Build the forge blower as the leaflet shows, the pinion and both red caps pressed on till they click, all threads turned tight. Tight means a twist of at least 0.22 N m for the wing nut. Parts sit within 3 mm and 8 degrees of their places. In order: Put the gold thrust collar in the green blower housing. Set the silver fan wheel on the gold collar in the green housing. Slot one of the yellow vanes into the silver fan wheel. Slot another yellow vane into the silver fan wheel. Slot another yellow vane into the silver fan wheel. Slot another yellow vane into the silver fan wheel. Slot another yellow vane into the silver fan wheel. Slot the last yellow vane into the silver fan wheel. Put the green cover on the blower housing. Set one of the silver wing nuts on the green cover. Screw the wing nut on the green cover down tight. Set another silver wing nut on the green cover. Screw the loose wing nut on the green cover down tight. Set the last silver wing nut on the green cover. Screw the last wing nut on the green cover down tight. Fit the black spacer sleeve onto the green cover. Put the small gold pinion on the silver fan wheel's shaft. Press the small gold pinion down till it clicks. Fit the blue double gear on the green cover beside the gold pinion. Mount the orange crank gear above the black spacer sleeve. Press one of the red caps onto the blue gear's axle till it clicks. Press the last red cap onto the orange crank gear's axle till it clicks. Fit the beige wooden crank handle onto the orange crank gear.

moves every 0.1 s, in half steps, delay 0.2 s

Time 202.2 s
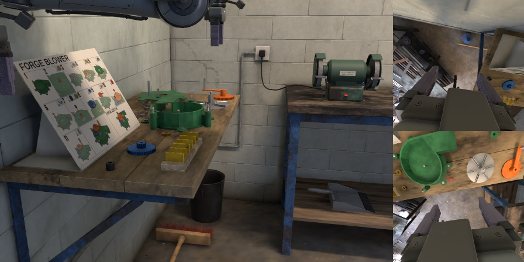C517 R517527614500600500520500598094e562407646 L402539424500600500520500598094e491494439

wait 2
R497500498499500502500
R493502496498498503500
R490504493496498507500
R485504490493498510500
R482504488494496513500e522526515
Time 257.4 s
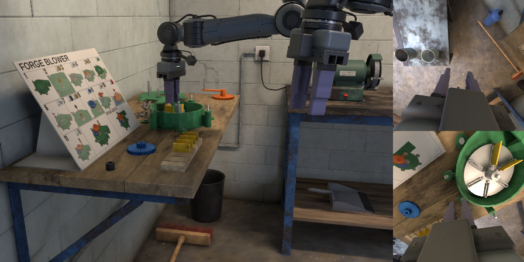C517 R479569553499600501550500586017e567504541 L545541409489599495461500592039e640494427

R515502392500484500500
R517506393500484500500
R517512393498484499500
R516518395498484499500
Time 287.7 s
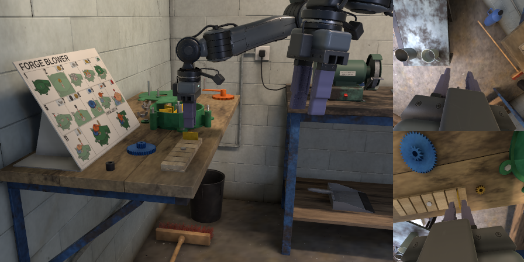C517 R493578518500600500520500598017e577503543 L545541409489599495461500592039e640494427

hold
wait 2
R500506500
R500512500
R502520501500502500500
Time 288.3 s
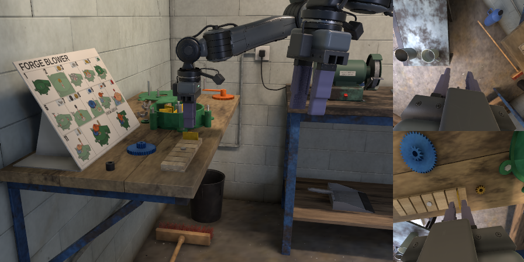C517 R493578518500600500519500598017e577503543 L545541409489599495461500592039e640494427

R502528501
R503530499
R501526498
R498516499
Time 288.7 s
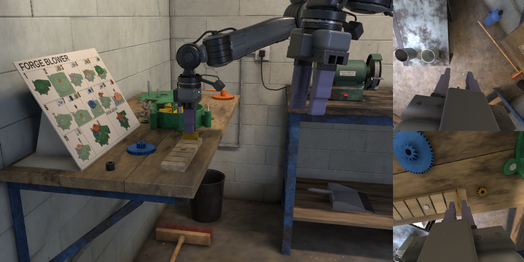C517 R494583518500600500520500598017e577503541 L545541409489599495461500592039e640494427

R499508502
R499504502
hold
hold
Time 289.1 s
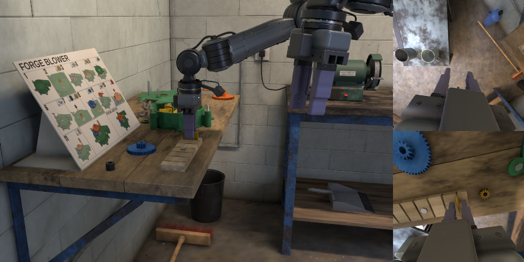C517 R494587518500600500520500598017e576503539 L545541409489599495461500592039e640494427

hold
R500500500500500500483
hold
hold
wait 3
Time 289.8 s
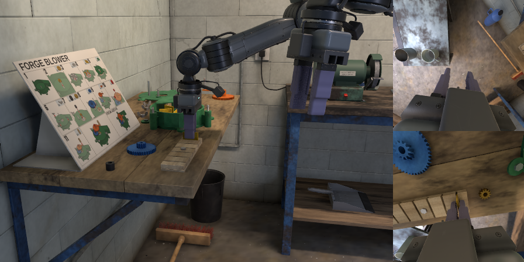C517 R494587518500600500520500598002e576503539 L545541409489599495461500592039e640494427

R500494500
R500488500
R500476507500498500500
R500462522500496500500
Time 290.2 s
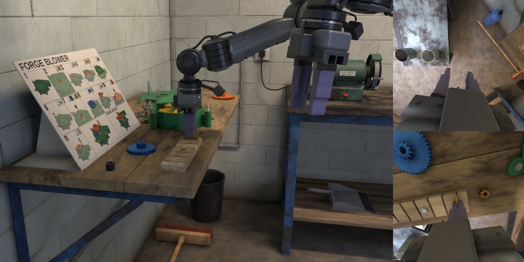C517 R494586518500600500520500598002e576503539 L545541409489599495461500592039e640494427

R500454546501492498500
R498450567498486499500
R497452583498482499500
R499462594500480500500
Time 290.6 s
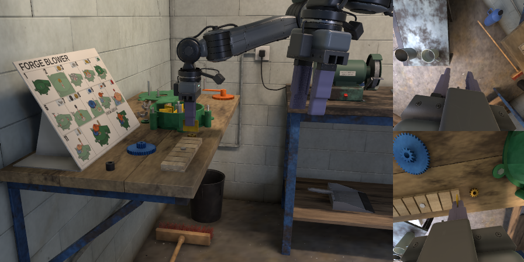C517 R494578525500600500516500599002e578503543 L545541409489599495461500592039e640494428

R498474603502478501500
R499484605500478500500
R497492607501476498500
R498498610503476499500
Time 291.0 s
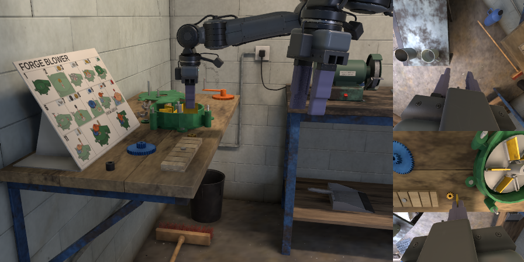C517 R493570546500600500500500600002e583502541 L545541409489599495461500592039e640494428

R500500611502478501500
R501500609500478500500
R497506600500478500500
R498516588500482500500
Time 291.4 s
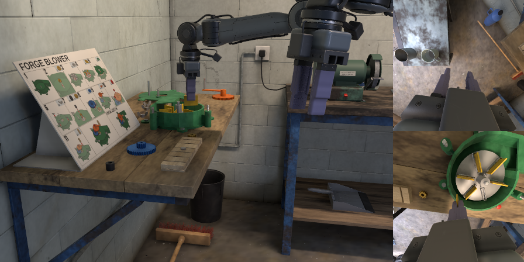C517 R493570570500600500482500598002e577503535 L545541409489599495461500592039e640494428

R499528562501486498500
R500540539503492499500
R500540517502496501500
R501530506
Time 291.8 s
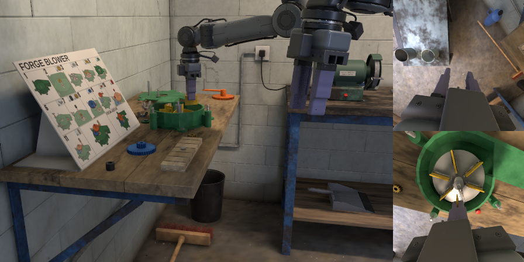C517 R493574587501600499469501595002e568504537 L545541409489599495461500592039e640494428

R500518500
hold
hold
hold
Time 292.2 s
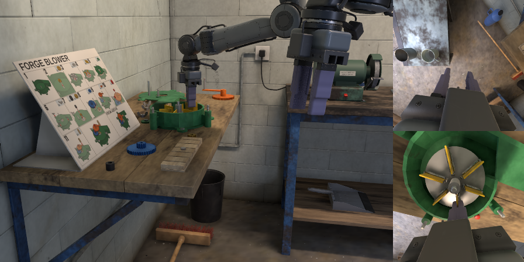C517 R493580588500600500468500595002e567504540 L545541409489599495461500592039e640494427

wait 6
R500502500
R499506502500498500500
R497508501
R497508501500498500500
R499510502
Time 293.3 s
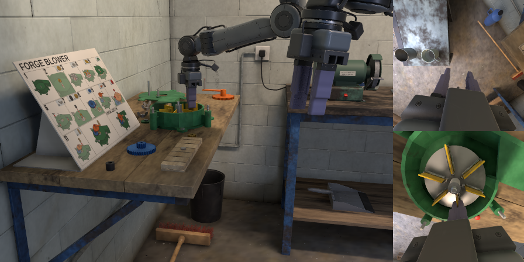C517 R493581588500600500468500595002e567505540 L545541409489599495461500592039e640494427

R500510500
R501510498
R500508500502502501500
R500506500
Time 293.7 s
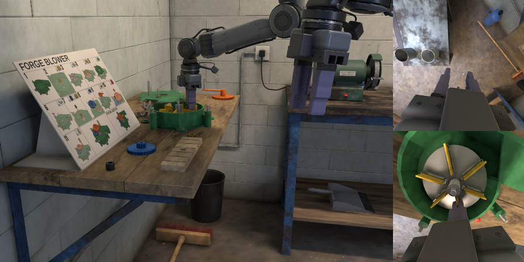C517 R493583588500600500467500594002e566505541 L545541409489599495461500592039e640494427

hold
hold
hold
hold
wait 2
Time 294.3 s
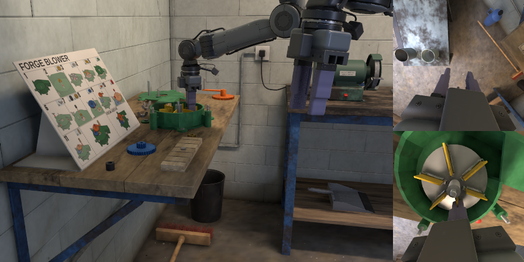C517 R493584588500600501468499595002e567505541 L545541409489599495461500592039e640494427

hold
R500502500498500499522
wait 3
R500500500
hold
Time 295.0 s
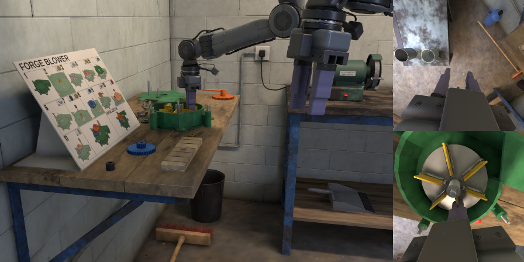C517 R493584588500600500468500595008e566505541 L545541409489599495461500592039e640494427

R500498500
R500492500
R500480500500502500500
R497462505500508500500
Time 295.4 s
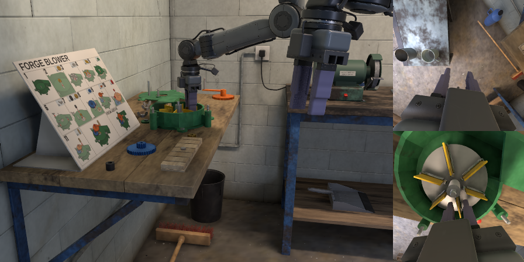C517 R493584588500600500468500595024e566505541 L545541409489599495461500592039e640494427

R490444510500518500500
R481428524500534500500
R473418533500548500500
R467414541500562500500
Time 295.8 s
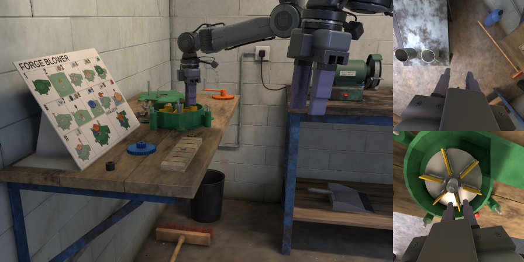C517 R492576589500600500475500597024e566505540 L545541409489599495461500592039e640494427

R464418546500572500500
R462432549502574504500
R461452551503574507500
R463482547501574503500
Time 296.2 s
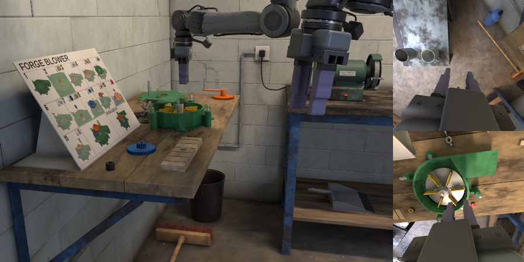C517 R486558598500600500520500598024e559505544 L545541409489599495461500592039e640494428

R463504547498574499500
R463526547497574498500
R464540546497574498500
R468546544497568498500
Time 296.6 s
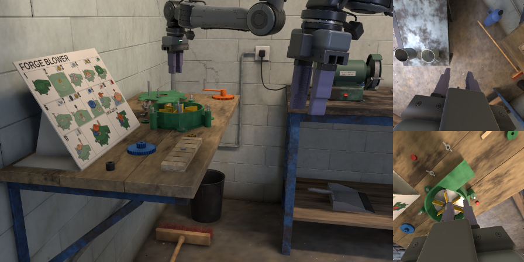C517 R477553609498600501570500572024e550503553 L545541409489599495461500592039e640494428

R471544539500558500500
R479534527501542498500
R487520515501526498500
R494510508502512501500
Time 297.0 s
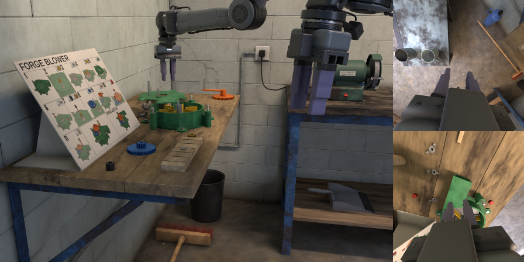C517 R470562618500600500596500528024e536499559 L545541409489599495461500592039e640494428

hold
hold
hold
B500499500
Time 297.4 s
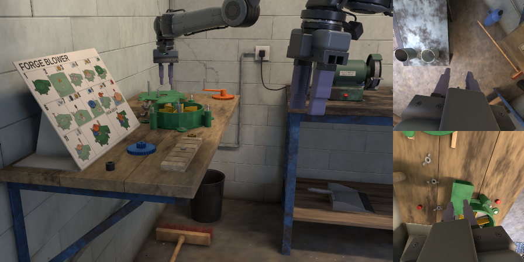C517 R469565621500600500599500516024e533498560 L545541409489599495461500592039e640494427

B500493500
B501481500
R498496503 B501469500
B502458500
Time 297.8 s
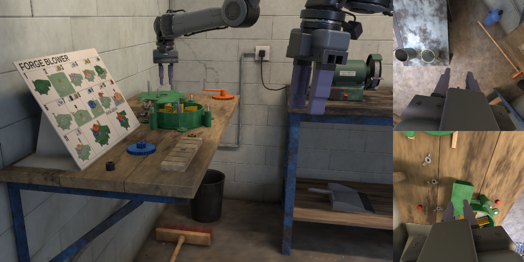C517 R468565622500600500599500516024e532498561 L545540410489599495461500592039e640494428

B502449500
B502442500
B502438500
B503436500
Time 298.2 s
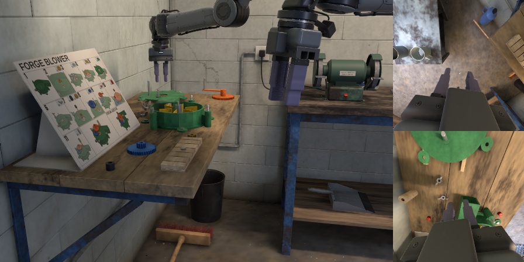C517 R461565640500600500599500516024e527498577 L538540428489599495461500592039e634494445

B503437500
B503441500
B502446500
B502454500
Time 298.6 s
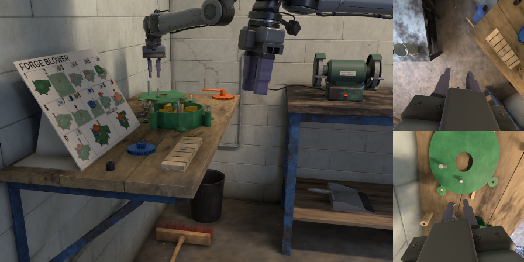C517 R451565667500600500599500516024e517498604 L528541455489599495461500592039e624494471

B501464500
B501476500
B500488500
hold
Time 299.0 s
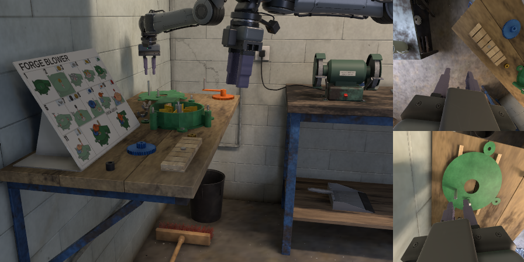C517 R445564685500600500599500516024e510498623 L522541473489599495461500592039e617494490

hold
hold
hold
hold
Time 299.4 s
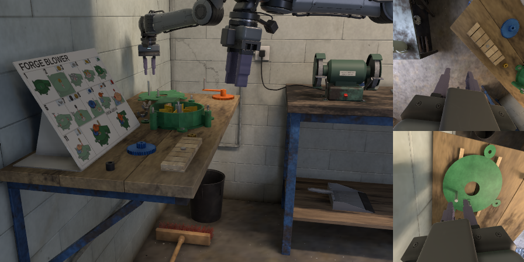C517 R445565686500600500599500516024e509498626 L522541474489599495461500592039e616494493

hold
hold
R498504499
R497510498
R494512498
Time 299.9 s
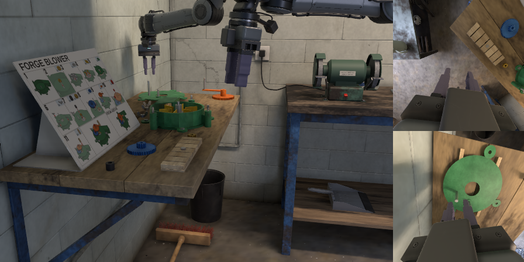C517 R444565686500600500599500516024e509498626 L521541474489599495461500592039e616494493

R494512498
R496510499500498500500
R497510498
R497506501
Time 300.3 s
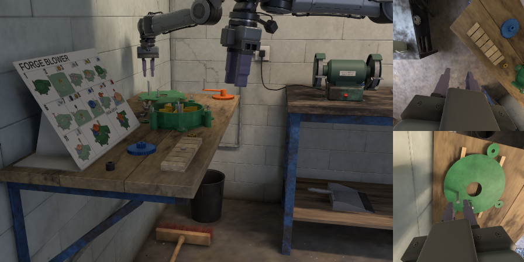C517 R443567686500600500599500516024e507497626 L521541474489599495461500592039e616494493

hold
R500500500
hold
hold
hold
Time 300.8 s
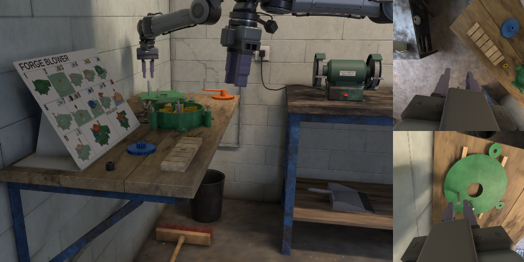C517 R443568686500600500599500517024e507497626 L521541474489599495461500592039e616494493

hold
R501508498
R501516498
R499528497
R498540499500498500500
R500548500
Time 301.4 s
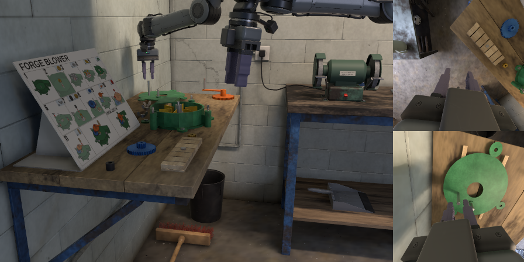C517 R443570685500600500599500517024e506497626 L521541474489599495461500592039e616494493

R502548501
R500544500
R500536500
R500522500
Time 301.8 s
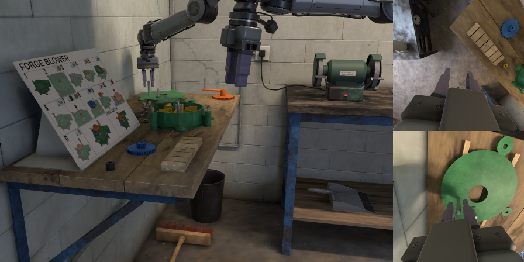C517 R443580685500600500598500518024e503496626 L521541474489599495461500592039e616494493

R500512500
hold
hold
R500500500
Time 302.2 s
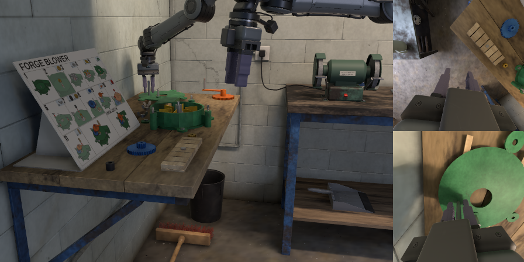C517 R443586685500600500598500518024e501494628 L521541474489599495461500592039e616494493

hold
hold
hold
R500500500500500500476
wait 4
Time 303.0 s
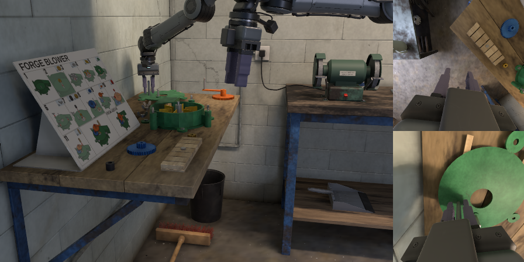C517 R443586685500600500598500518022e501494628 L521541474489599495461500592039e616494493

hold
R500496500
R501488498
R502474489
R504456476
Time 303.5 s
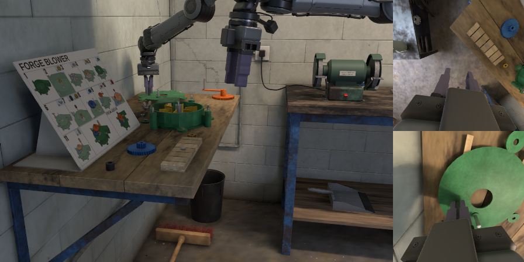C517 R443586685500600500598500518010e501494628 L521541474489599495461500592039e616494493

R508444457
R514436437
R519436419
R519440411
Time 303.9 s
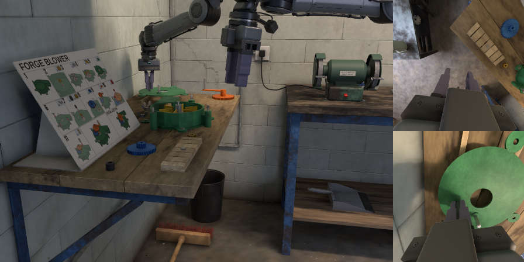C517 R445579679499600500598501518010e507498621 L521540474489599495461500592039e616494493

R520444410
R521444408
R522450404
R523458402
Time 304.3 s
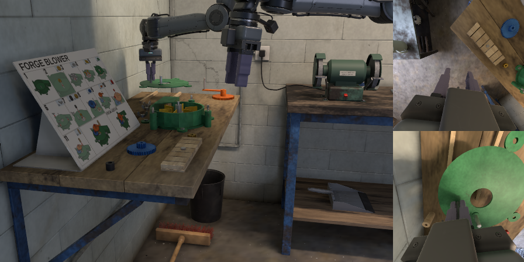C517 R449566660499600500598501518010e523503613 L522540474489599495461500592039e616494493

R524470400
R525482399
R525492396
R525500396
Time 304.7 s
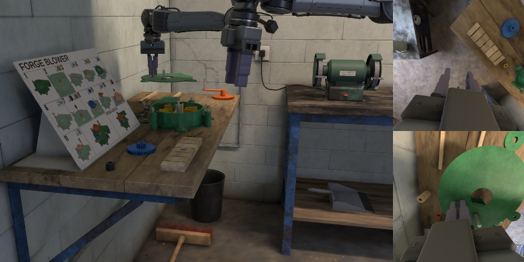C517 R454558639498600500598502518010e537504614 L522541474489599495461500592039e616494493

R526508397
R526516397
R525522399
R525524399
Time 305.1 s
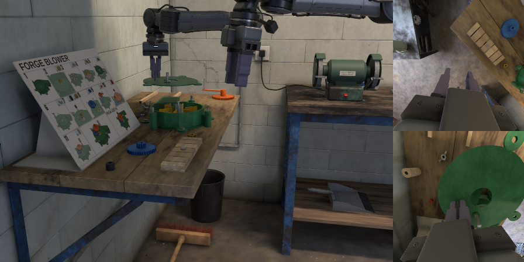C517 R459558616498600500598502518010e546504616 L522541474489599495461500592039e616494493

R524524405
R522522414
R518516430
R511508452
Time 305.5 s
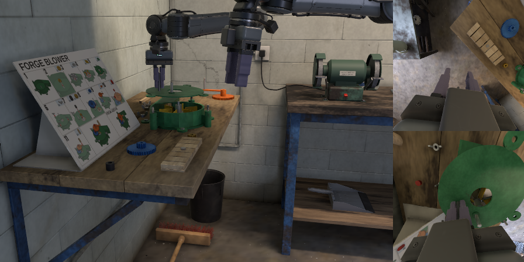C517 R465565593498600500598502518010e548504614 L522541474489599495461500592039e616494493

R504502476
hold
R501496498
hold
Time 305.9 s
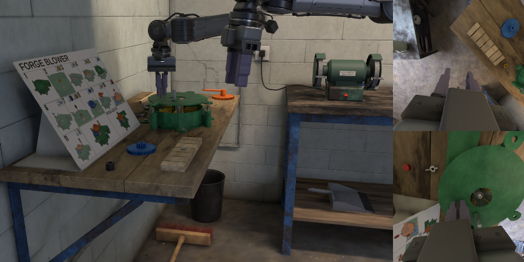C517 R467568582498600500598502518010e547504611 L522541474489599495461500592039e616494493

R500494500502500494500
hold
hold
R499494502501500496500
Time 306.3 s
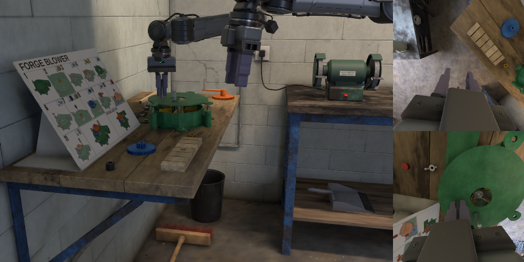C517 R468568581499600500598501518010e546504612 L522541474489599495461500592039e616494493

hold
hold
hold
hold
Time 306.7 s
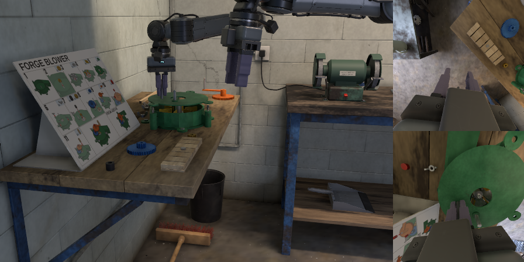C517 R467568582500600500598500518010e546504612 L522541474489599495461500592039e616494493

R500496500501500496500
R500500500
R500502500
R501504498
R501504498
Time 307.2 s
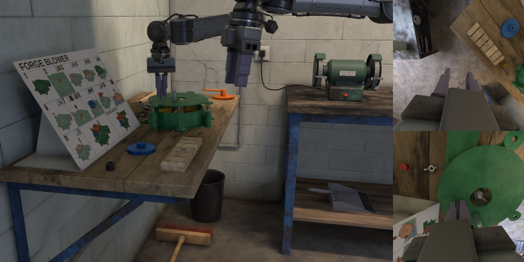C517 R467569582500600500598500518010e546504612 L522541474489599495461500592039e616494493

R500504500
R499506502
R499510502
R500494500502500497500
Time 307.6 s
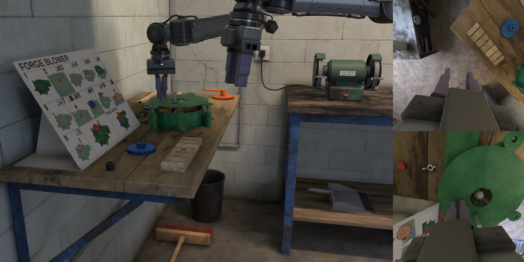C517 R468570581501600500598500518010e546504609 L522541474489599495461500592039e616494493

hold
hold
hold
hold
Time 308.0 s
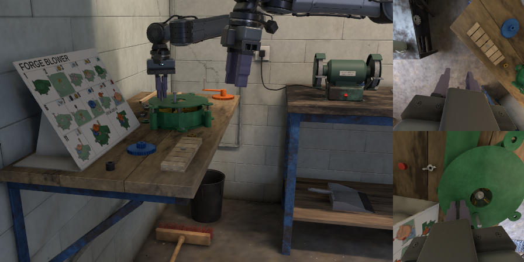C517 R468570581500600500598500518010e546504610 L522541474489599495461500592039e616494493

hold
hold
R499494502
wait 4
R501492503501502496500
R501490503501504496500
R501496503
R500502500
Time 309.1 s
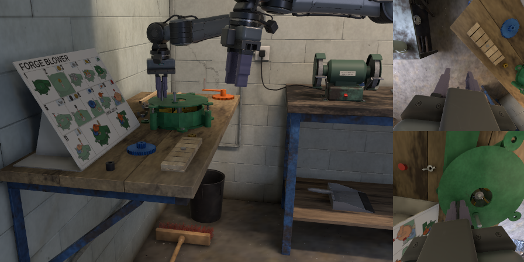C517 R468570582501600500599499517010e546504610 L522541474489599495461500592039e616494493

R500506500
R500506500
R500506500
R502506501
